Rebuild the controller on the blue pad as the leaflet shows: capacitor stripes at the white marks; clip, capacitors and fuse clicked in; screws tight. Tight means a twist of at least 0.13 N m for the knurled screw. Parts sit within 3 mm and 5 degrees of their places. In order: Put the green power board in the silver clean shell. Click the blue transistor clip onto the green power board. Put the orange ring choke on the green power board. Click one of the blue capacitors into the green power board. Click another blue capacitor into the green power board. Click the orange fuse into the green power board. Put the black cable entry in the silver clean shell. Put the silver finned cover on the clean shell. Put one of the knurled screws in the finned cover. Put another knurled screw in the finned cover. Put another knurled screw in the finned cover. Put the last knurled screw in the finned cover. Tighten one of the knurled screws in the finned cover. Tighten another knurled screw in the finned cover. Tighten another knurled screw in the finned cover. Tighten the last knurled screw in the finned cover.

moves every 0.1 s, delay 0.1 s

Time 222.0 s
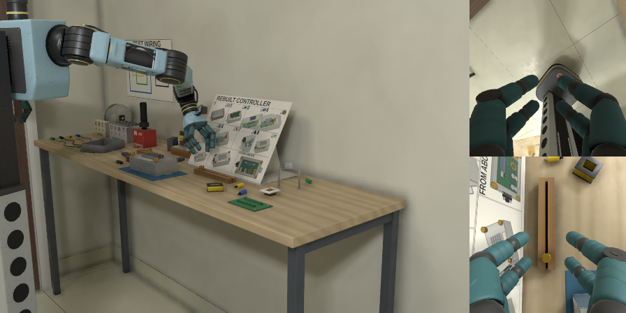C512 R470586710532587461423499436043t519470631i519530631m481530631r481470631e450513659 L286566759500600500600500509022t518519631i519481631m481481631r481519631e224503715

hold
R500504499t500505500i500495500m500495500r500505500
R500508499
R500515499t500505500i500495500r500505500
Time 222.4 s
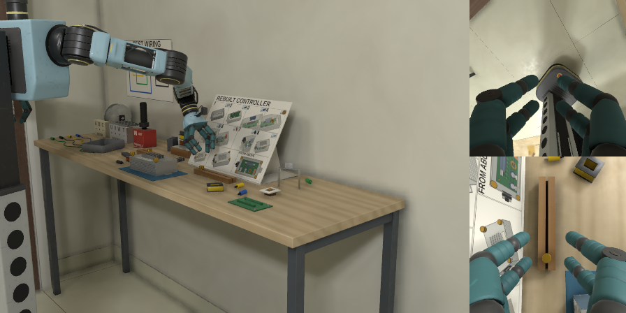C512 R470587710532587462424499436042t519471631i519529631m481530631r481471631e450513659 L286566759500600500600500509022t518519631i519481631m481481631r481519631e224503715

R500520500501500499500t500504500i500495500m500495500r500505500
R501523500t500504499i500494499m500494499r500506499
R501523500t500512496i500482494m500481494r500519494
R500521499t500504499i500494499m500494499r500506498
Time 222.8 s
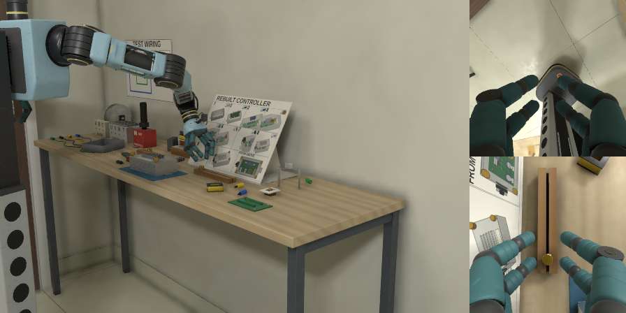C512 R470593710532587462423500436030t519477631i519523631m481523631r481477631e449516660 L286566759500600500600500509022t518519631i519481631m481481631r481519631e224503715

R500518499t500498501i500503501m500503501r500497501
R500513498
R500508499m500506502
R500504499
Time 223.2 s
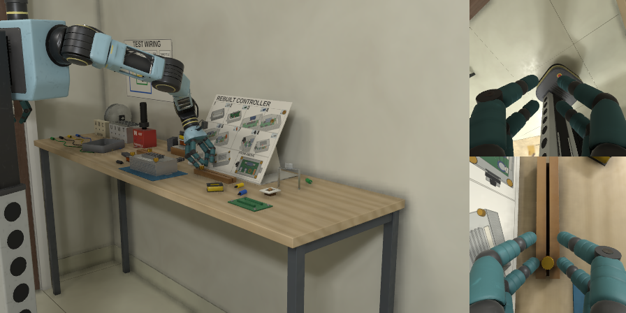C512 R470600710532587462423500436025t519479631i519520630m481520630r481480631e447519662 L286566759500600500600500509022t518519631i519481631m481481631r481519631e224503715

hold
hold
hold
Rm500492500r500508500
Rm500483494r500517494
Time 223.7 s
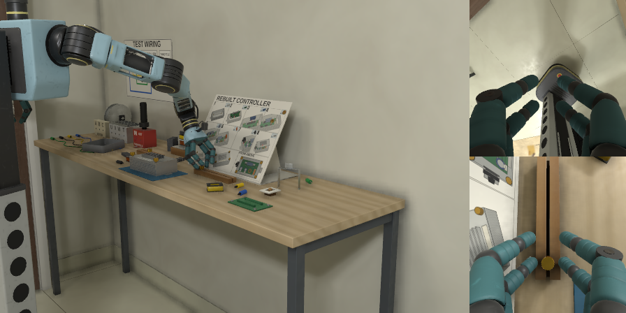C512 R470600710532587462423501436027t519478631i519522631m481522631r481479631e446519662 L286566759500600500600500509022t518519631i519481631m481481631r481519631e224503715

Rm500483494r500517494
Rm500483493r500517493
Rm500483492r500517492
hold
hold
Rm500484493
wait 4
R499499499
hold
hold
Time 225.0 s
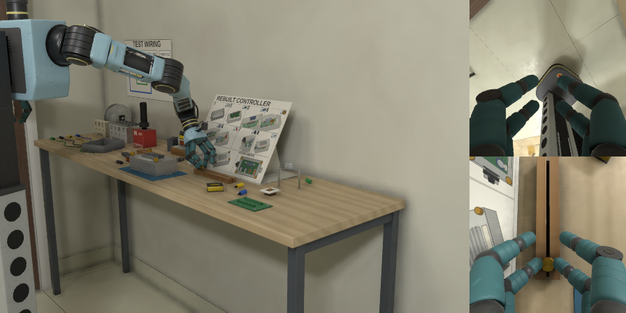C512 R470600710532587462423501436027t519478631i519522631m481514630r481486630e446519662 L286566759500600500600500509022t518519631i519481631m481481631r481519631e224503715

hold
R500498499
R500495499
R500491498
R500486498
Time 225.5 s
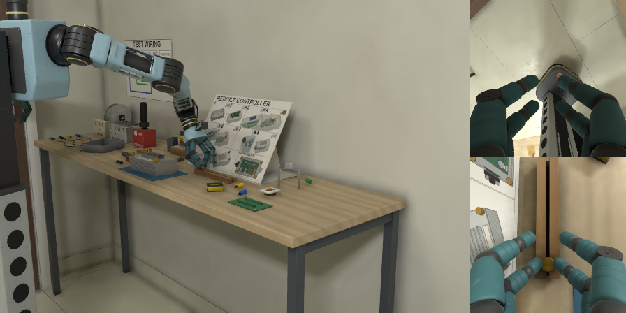C512 R470599710533587462423501436027t519478631i519522631m481514630r481486630e447519662 L286566759500600500600500509022t518519631i519481631m481481631r481519631e224503715

R499480499
R500475499
R500475499
R500479499
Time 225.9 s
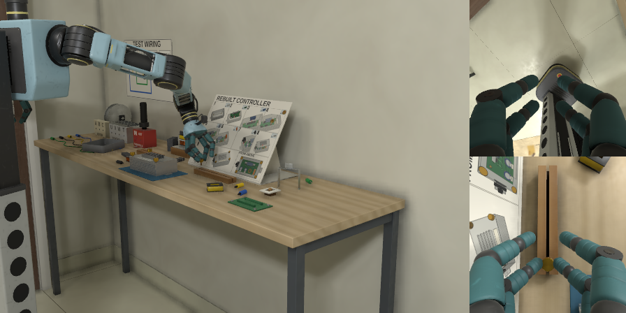C512 R470593710533587463424501436027t519478631i519522631m481514630r481486630e449517660 L286566759500600500600500509022t518519631i519481631m481481631r481519631e224503715

R500487498
hold
hold
hold
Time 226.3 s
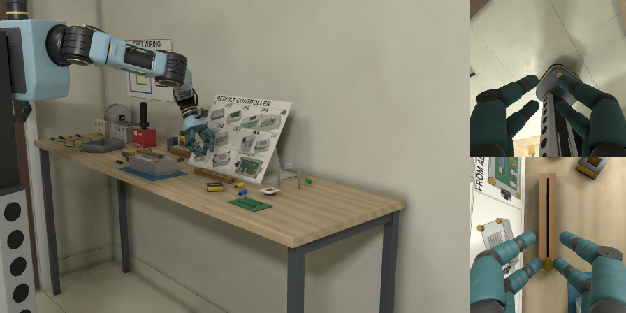C512 R470589710532587462424501436027t519478631i519522631m481514630r481486630e450514659 L286566759500600500600500509022t518519631i519481631m481481631r481519631e224503715

hold
R492496501500496502500
R482492504501490503500
R465487508503480505500e505491495
R450483511504472506500
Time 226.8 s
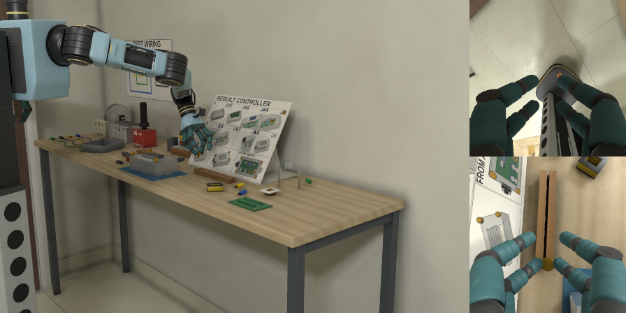C512 R467587711533588465428500431027t519478631i519522631m481514630r481486630e450514658 L286566759500600500600500509022t518519631i519481631m481481631r481519631e224503715

R437483513504464507500
R430486515503459506500
R425491517503456504500
R423496517503455502500
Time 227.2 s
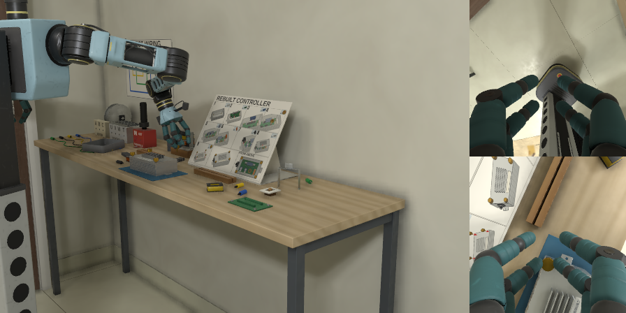C512 R450583716538591481456499410027t519478631i519522631m481514630r481486630e452511656 L286566759500600500600500509022t518519631i519481631m481481631r481519631e224503715

R422497517503454500500
R422497517502455498500e485500529
R425495516502456495500
R431494515502460493500
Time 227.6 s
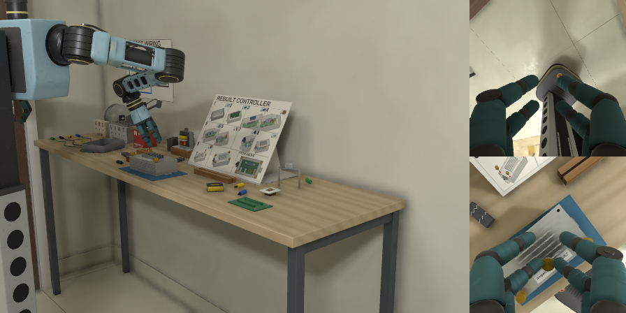C512 R421581724542591508513502401028t519478631i519522631m481514630r481486630e448512663 L286566759500600500600500509022t518519631i519481631m481481631r481519631e224503715

R445494512502468493500
R460495508501477495500
R478497504501487497500
hold
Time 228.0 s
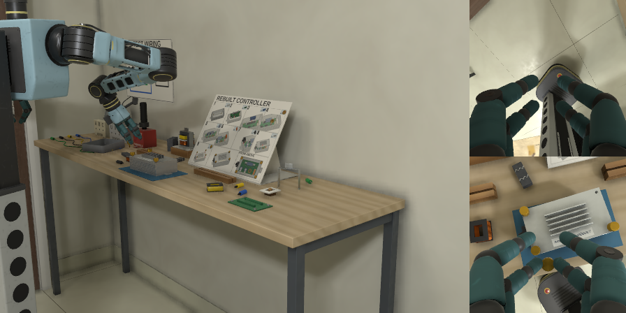C512 R405579728543587523545501411028t519478631i519522631m481514630r481486630e442511673 L286566759500600500600500509022t518519631i519481631m481481631r481519631e224503715

hold
hold
hold
B501500499
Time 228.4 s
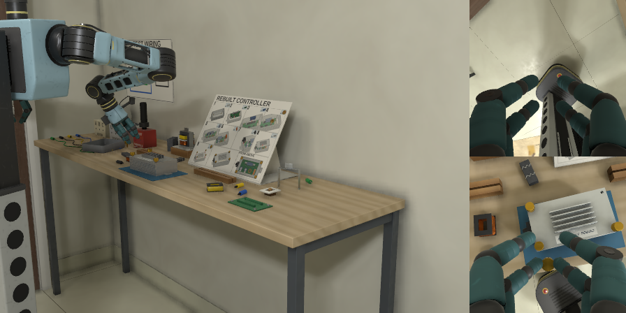C512 R402579729543587526550501413028t519478631i519522631m481514630r481486630e441511675 L286566759500600500600500509022t518519631i519481631m481481631r481519631e224503715

B507497490
B517493474
R503501500 B529488457
B537484444
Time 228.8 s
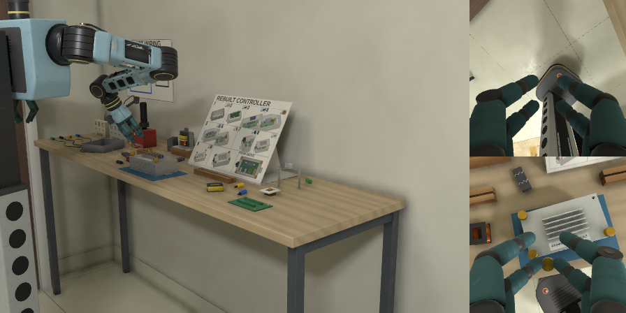C512 R409579727545586524545501411028t519478631i519522631m481514630r481486630e445511673 L295566764501600501600499504022t518519631i519481631m481481631r481519631e229503722

B540482439
B538483441
B533486450
B523490465
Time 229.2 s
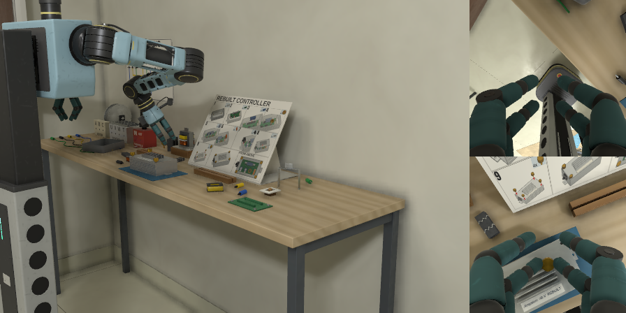C512 R440580723547587515529501404028t519478631i519522631m481514630r481486630e462511662 L334566779499600500599501486022t518519631i519481631m481481631r481519631e259503748

B511495483
hold
hold
hold
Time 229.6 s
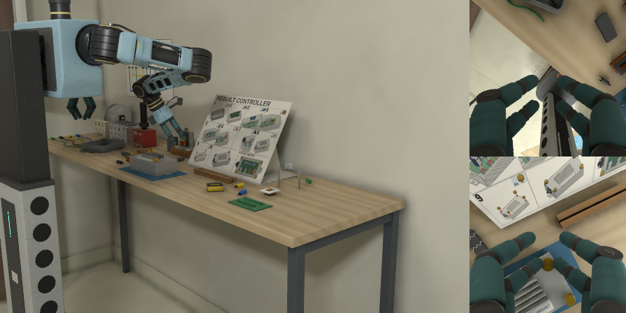C512 R446579720548587513524501403028t519478631i519522631m481514630r481486630e469511658 L343566781500600501598500481022t518519631i519481631m481481631r481519631e271503756

hold
hold
hold
hold
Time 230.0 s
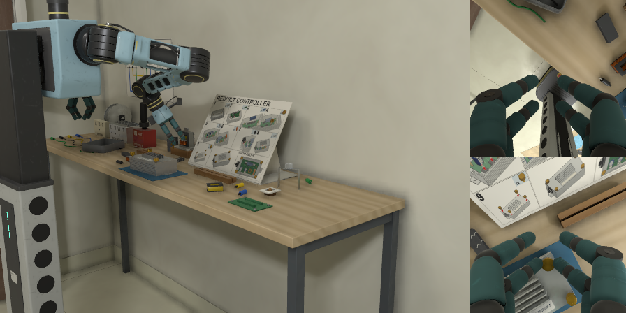C512 R446579721548587513524501403028t519478631i519522631m481514630r481486630e468511658 L343566781500600500598500481022t518519631i519481631m481481631r481519631e271503756

hold
hold
hold
hold
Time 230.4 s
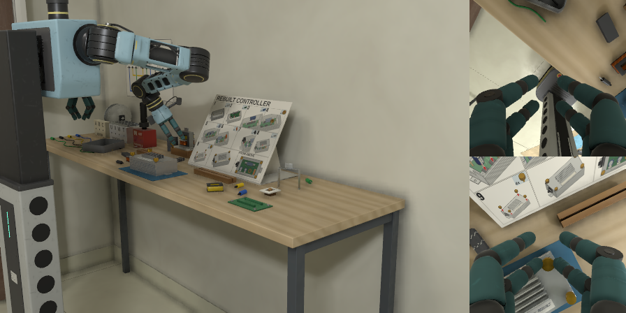C512 R446579720548587513524501403028t519478631i519522631m481514630r481486630e468511658 L343566781500600500598500481022t518519631i519481631m481481631r481519631e271503756

hold
R500505498
R499510497
R499516497
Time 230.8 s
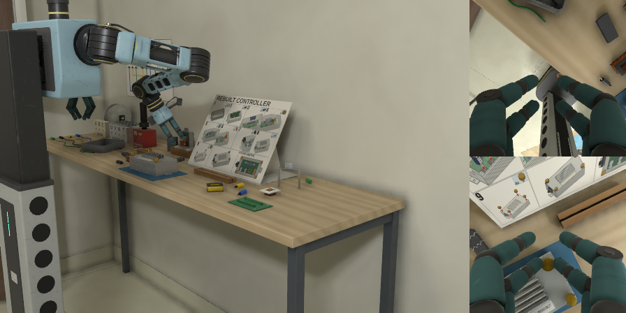C512 R446580720548587513524501403028t519478631i519522631m481514630r481486630e468511658 L343566781500600500598500481022t518519631i519481631m481481631r481519631e271503756

R500520498500501500500
R501518498
R500513498
R500507498
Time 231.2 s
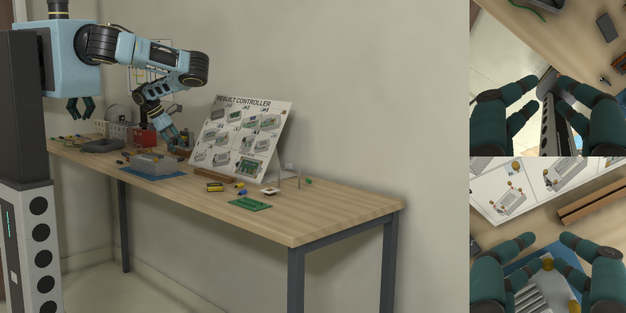C512 R446586720548587512523501403028t519478631i519522631m481514630r481486630e467514658 L343566781500600500598500481022t518519631i519481631m481481631r481519631e271503756

hold
hold
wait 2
R499500499500499500500
R499501499
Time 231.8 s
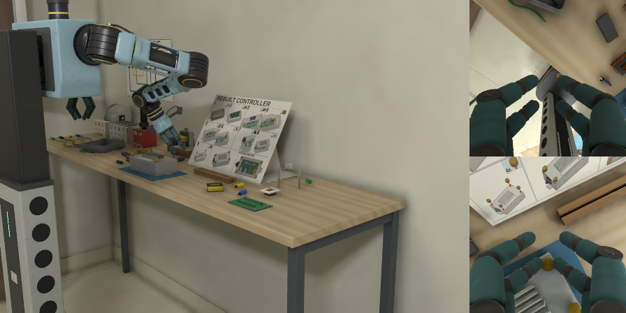C512 R446588720548587512523501403028t519478631i519522631m481514630r481486630e467515658 L343566781500600500598500481022t518519631i519481631m481481631r481519631e271503756

R499502499
R500504499
R500505499
R500506499
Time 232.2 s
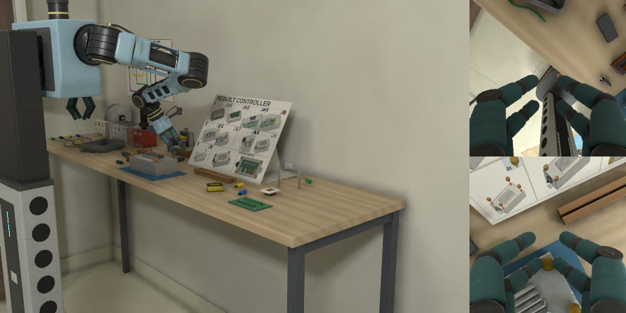C512 R446588720548587513524501403028t519478631i519522631m481514630r481486630e467515659 L343566781500600500598500481022t518519631i519481631m481481631r481519631e271503756

R500506498
R500506498
hold
R500502499
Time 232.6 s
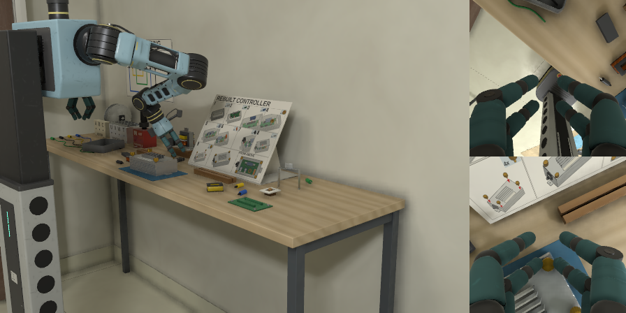C512 R446591720548587513524501403028t519478631i519522631m481514630r481486630e466516659 L343566781500600500598500481022t518519631i519481631m481481631r481519631e271503756

R500501499
hold
hold
L507501499499505499500t500506500i500494500m500494500r500506500
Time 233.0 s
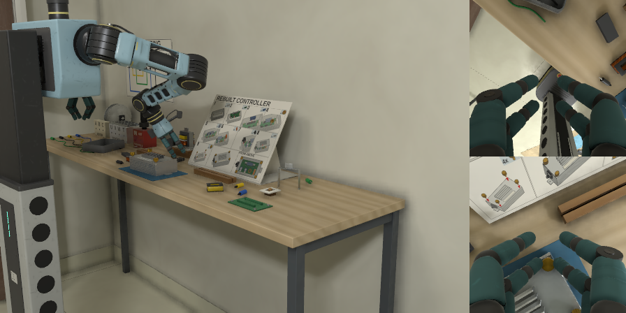C512 R446591720548587513524501403028t519478631i519522631m481514630r481486630e466517659 L343566781500600500598500481022t518519631i519481631m481481631r481519631e271503756

L517502499498512497500t500518500i500482500m500482500r500518500
L532505495496524495500t500529500i500471500m500471500r500529500
L544508489495534492500t500536500i500463500m500463499r500537500
L554511480495543489500t500530500i500467499m500467499r500533500
